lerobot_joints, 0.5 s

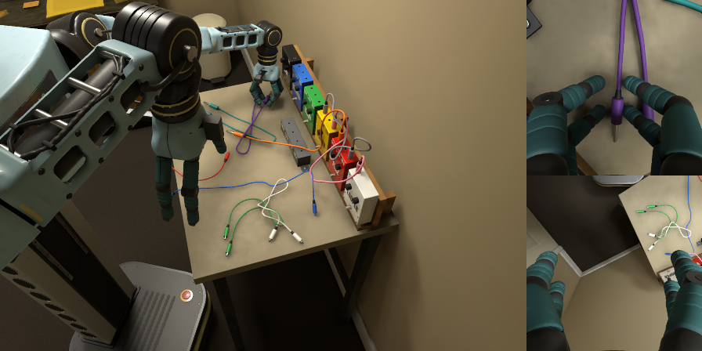R joints 123 21 -92 92 121 -98 -18, 410 -31 445, 0 0 -100, 0 100 0, 112, tips 19 -66 131, 19 66 131, -19 66 131, -19 -66 131. L joints 23 55 -1 32 59 -85 -52, 347 636 21, -1 -20 -98, -100 9 -1, 18, tips 18 17 131, 19 -17 131, -19 -17 131, -19 17 131. Torso joints 757. Base. Camera 604 -349 888, -17 60 -78, 97 23 -4
{"right_j1.pos": 122.9, "right_j2.pos": 21.4, "right_j3.pos": -92.4, "right_j4.pos": 92.0, "right_j5.pos": 121.0, "right_j6.pos": -98.3, "right_j7.pos": -17.7, "right_grip.pos": 100, "right_thumb_x.pos": 18.6, "right_thumb_y.pos": -65.9, "right_thumb_z.pos": 131.2, "right_index_x.pos": 18.6, "right_index_y.pos": 65.7, "right_index_z.pos": 131.2, "right_middle_x.pos": -18.6, "right_middle_y.pos": 65.7, "right_middle_z.pos": 131.2, "right_ring_x.pos": -18.6, "right_ring_y.pos": -65.7, "right_ring_z.pos": 131.2, "left_j1.pos": 22.9, "left_j2.pos": 54.6, "left_j3.pos": -0.5, "left_j4.pos": 32.5, "left_j5.pos": 58.9, "left_j6.pos": -84.6, "left_j7.pos": -51.6, "left_grip.pos": 16, "left_thumb_x.pos": 18.3, "left_thumb_y.pos": 17.0, "left_thumb_z.pos": 131.1, "left_index_x.pos": 18.6, "left_index_y.pos": -16.9, "left_index_z.pos": 130.7, "left_middle_x.pos": -18.6, "left_middle_y.pos": -16.6, "left_middle_z.pos": 130.9, "left_ring_x.pos": -18.6, "left_ring_y.pos": 17.2, "left_ring_z.pos": 130.7, "t1.pos": 756.5, "forward.pos": 0.0, "left.pos": 0.0, "turn_left.pos": 0.0}

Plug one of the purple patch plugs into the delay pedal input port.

{"right_j1.pos": 122.9, "right_j2.pos": 21.4, "right_j3.pos": -92.4, "right_j4.pos": 92.1, "right_j5.pos": 121.1, "right_j6.pos": -98.3, "right_j7.pos": -17.7, "right_grip.pos": 100, "right_thumb_x.pos": 18.6, "right_thumb_y.pos": -65.8, "right_thumb_z.pos": 131.2, "right_index_x.pos": 18.6, "right_index_y.pos": 65.7, "right_index_z.pos": 131.2, "right_middle_x.pos": -18.6, "right_middle_y.pos": 65.7, "right_middle_z.pos": 131.2, "right_ring_x.pos": -18.6, "right_ring_y.pos": -65.7, "right_ring_z.pos": 131.2, "left_j1.pos": 24.4, "left_j2.pos": 54.9, "left_j3.pos": -1.1, "left_j4.pos": 33.7, "left_j5.pos": 58.1, "left_j6.pos": -85.6, "left_j7.pos": -50.2, "left_grip.pos": 16, "left_thumb_x.pos": 18.3, "left_thumb_y.pos": 16.6, "left_thumb_z.pos": 131.2, "left_index_x.pos": 18.6, "left_index_y.pos": -17.3, "left_index_z.pos": 130.8, "left_middle_x.pos": -18.6, "left_middle_y.pos": -16.2, "left_middle_z.pos": 130.8, "left_ring_x.pos": -18.6, "left_ring_y.pos": 17.2, "left_ring_z.pos": 131.7, "t1.pos": 756.5, "forward.pos": 0.0, "left.pos": -0.1, "turn_left.pos": 0.0}
